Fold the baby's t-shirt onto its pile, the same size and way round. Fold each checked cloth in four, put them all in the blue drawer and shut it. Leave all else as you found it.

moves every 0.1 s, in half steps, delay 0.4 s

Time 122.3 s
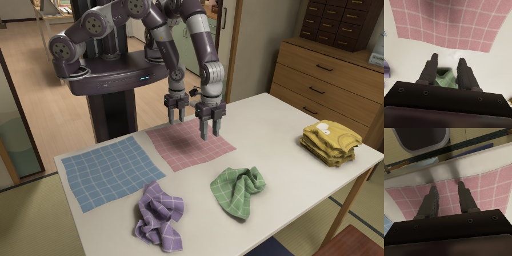C534 R489655493500600500587500549040e455537495 L520635440504600494587500549040e494532490

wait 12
R494498498 L494498498 B500502500
R490498496 L490498496 B500504500
R488498494 L486498494 B500507500
R484500492500502500500 L484498490 B500509500
R480500488 L480498488 B500511501
R478498486 L476498488 B500513501
R476498486 L474498486 B500514500
R474498486 L474498484 B500515500
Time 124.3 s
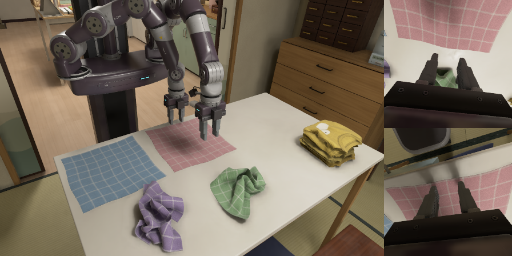C534 R489655493500600500587500549040e456536495 L519635440504600494587500549040e495532490

R474498486 L474498484 B500515501
R474498486 L474498484 B501515501
R476498486 L476498486 B501514500
R478498486 L478498488 B500512500
R480500490 L478498490 B500510500
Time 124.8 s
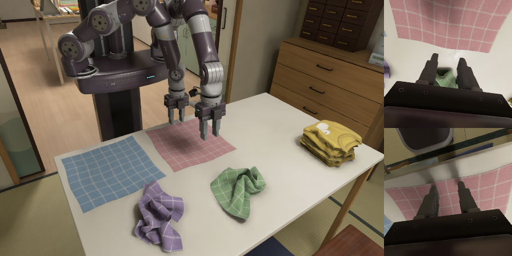C534 R489655493500600500588500548040e460534496 L520635440504600494587499549040e497533492

R482498492 L482496492 B500509501
R486498494 L488498494 B500506500
L492500496 B500503500
R496498498 L494498498
hold
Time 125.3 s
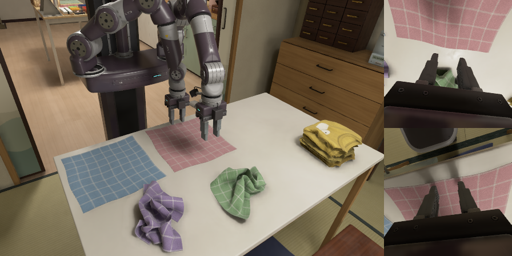C534 R490655493500600500588500548040e465532497 L520635440504600494587500550040e500534494

hold
hold
hold
hold
hold
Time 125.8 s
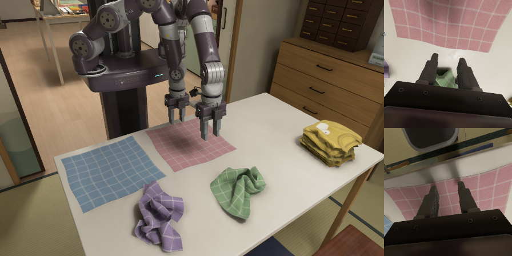C534 R489655493500600500588500548040e466532497 L520635440504600494587500550040e501534494

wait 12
R500498500
R502496500
R504494500
R506494500
R506496500
hold
hold
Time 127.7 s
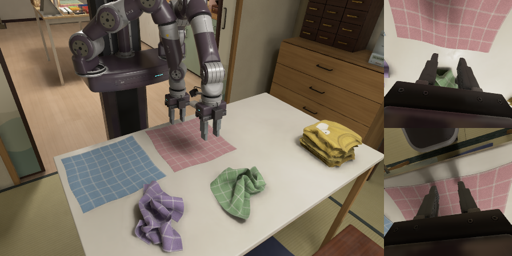C534 R490655493500600500588500548040e466532497 L520635440504600494587500550040e501534494

R496500502
R492500502
R490502502
R490502502
R492502500
R496500500
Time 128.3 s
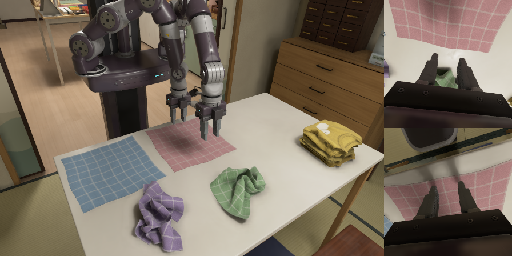C534 R491654493500600500588500548040e466532497 L520635440504600494587500550040e501534494

hold
hold
hold
hold
hold
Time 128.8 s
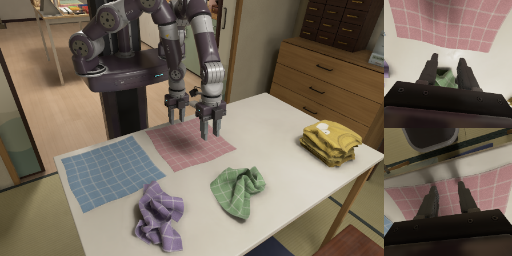C534 R489655493500600500588500548040e466532497 L520635440504600494587500550040e501534494

Re494502500 L498496500e498506502
Re488504502 Le498510506
R498496502e484506502 Le498514510
Re482506502 Le496516510
Re480510502 Le496518510
Re478512502 Le496520512
R498500500e480512502 Le496522510
Re482512502 Le498518510
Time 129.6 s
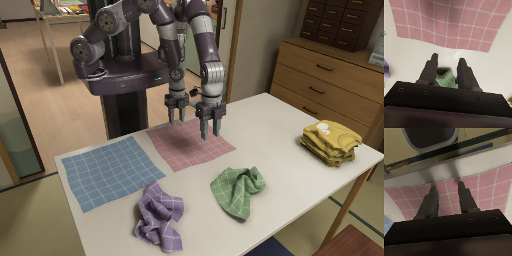C534 R489655493500600500588500548040e462533497 L520635440504600494587500550040e500537496

Re486510502 Le498516506
Re490508500 L498500502e498514504
hold
hold
hold
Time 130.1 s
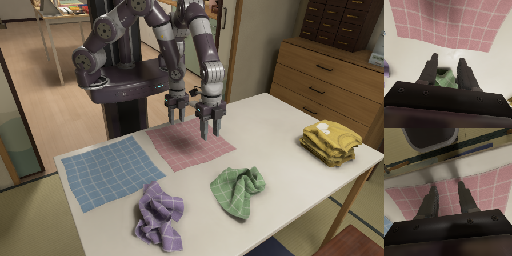C534 R489655493500600500588500548040e457536498 L520635440504600494587500550040e499542499

hold
hold
R498502502 L496506498
R498504502 L492512496500502500500
R500504500 L490520496
R500504500 L492526496500502500500
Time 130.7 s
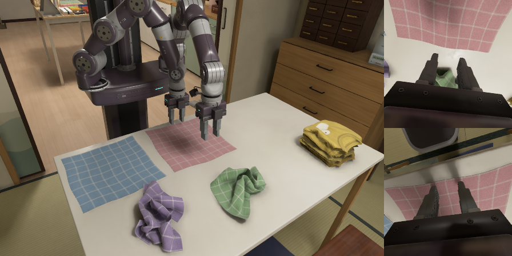C534 R489655493500600500588500548040e456536498 L520635440504600494587500550040e499542500

R498504500 L496530498
R498504502 L498534500502502502500
R498502502 L498538502
R498502500 L498542502502500502500
R498502500 L498540502504500502500
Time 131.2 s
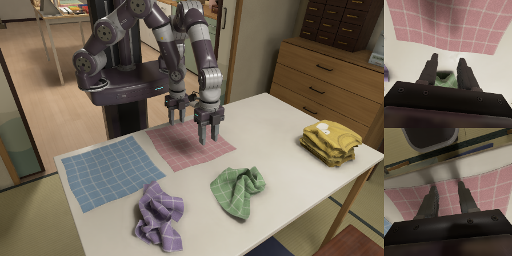C534 R490656493500600500588500548040e457537498 L519640439504600494588500548040e499545497

L498540500
R500502502 L498534502502500500500
R498504502 L498526502502500502500
R498504500 L498520502502500502500
R498506500 L500516500502500500500
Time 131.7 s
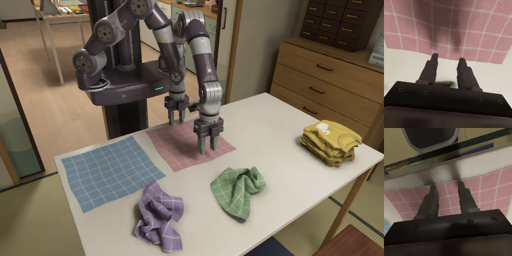C534 R489657493500600500588500548040e458538498 L519651439502600497588500548040e501552493

R498508502 L498512500
R498508502 L498510502
R498506500 L498506502500500502500
R498506500 L498504502
L500504502502500500500
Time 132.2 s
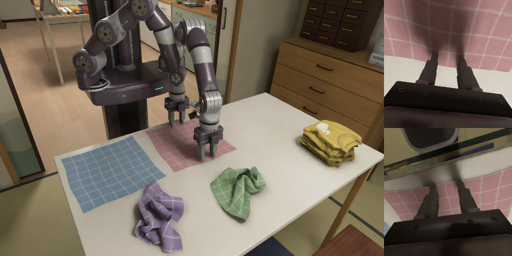C534 R489659493500600500588500548040e459539498 L519658439501600500588500548040e502557490

R498506500500500502500
hold
hold
R498506500500500500493 L498504502500500500493
hold
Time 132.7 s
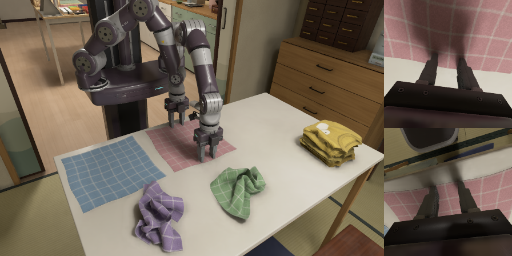C534 R489659493500600500588500548040e459539498 L518659439500600500588500548040e502559490

hold
hold
R498506500500500502494 L500504502500500500494
hold
hold
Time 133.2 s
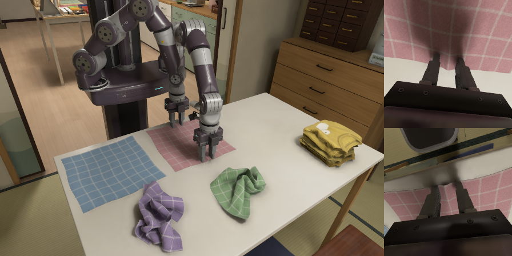C534 R489659493500600500588499548033e459539497 L518659439500600500588500548033e502559490

R498506500498500500493 L498504502502498500494
hold
L498504502500500500500
hold
R498506502500500502494 L498504502500500500493
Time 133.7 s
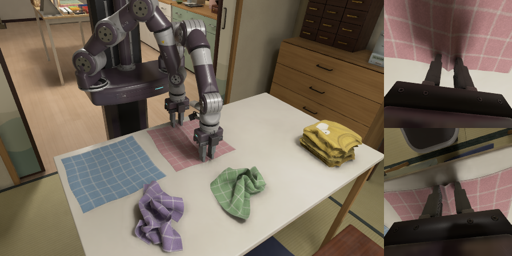C534 R490659493500600500588500548021e459540497 L518659439500600500588500548021e502559490

hold
R496506500500500500500
hold
R496506500500500500495 L498504502500500500495
hold
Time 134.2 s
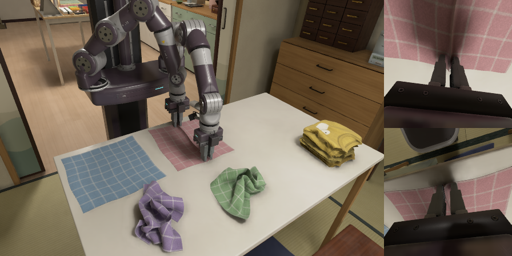C534 R490659493500600500588500548015e460540498 L518659439500600500588500548014e502559490

hold
hold
R498506502500500502497 L498504502500500500497
hold
L498504502502500500504
hold
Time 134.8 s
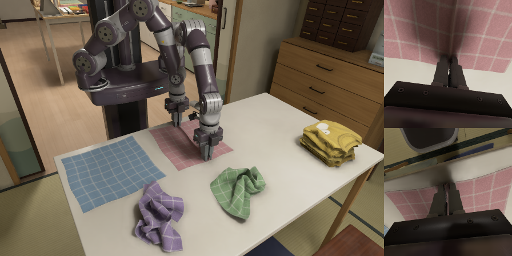C534 R490659493500600500588499548010e459539497 L518659439500600500588500548009e502559490

L500504502500500500495
hold
hold
hold
L498504502
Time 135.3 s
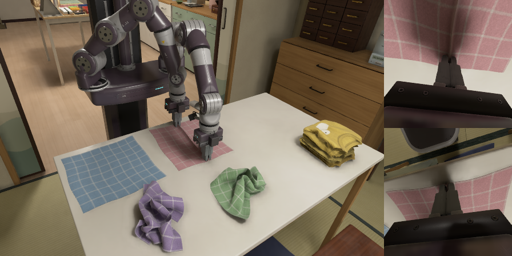C534 R490659493500600500588500548005e460540498 L518659439500600500588500548003e502559490

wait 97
R498498502 L500496502
R500488502 L502488504498500498500
R504472504500500500495 L504472504494500498500
R504458506 L504456504492500496500
R504448506 L504444506490500494500
R506442506 L506440504490500494500
R508436506 L508436504490500494500
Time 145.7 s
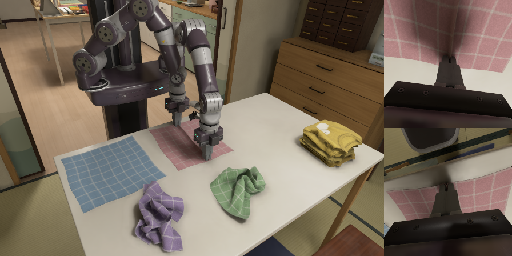C534 R490659493499600500588500548004e459539498 L519658439501600499588500548002e502558490

R508434506 L508434506490500494500
R508436506 L506434506490500494500
R508438506 L506438504490500494500
R506446504 L506446504490500494500
R504454504 L506452504492500494500
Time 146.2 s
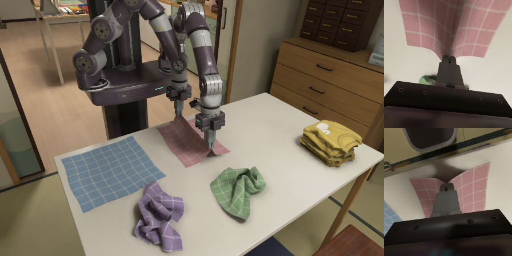C534 R492644494500600500588500548003e451531500 L521644440505599490588500548002e500545498

R502466504 L504464504494500496500
R502478502 L500478502
R500490502 L500490500498500498500
hold
hold
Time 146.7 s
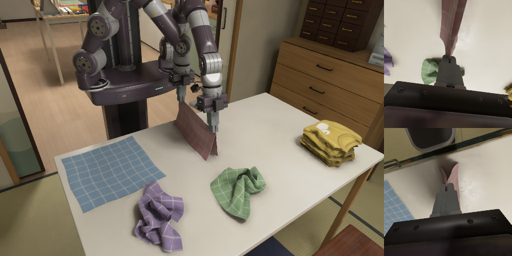C534 R494627496500600500588500548003e442524502 L523627441511597480588500548002e497534508

hold
hold
hold
R498500502
hold
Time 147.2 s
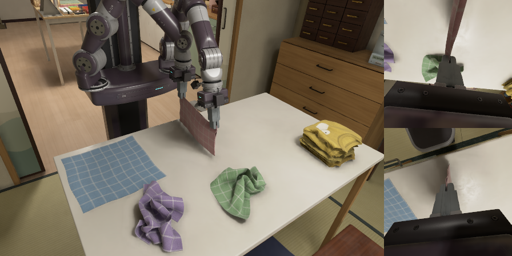C534 R494626496500600500588500548003e442524502 L523626441512597479588500548002e497533509

hold
hold
hold
hold
hold
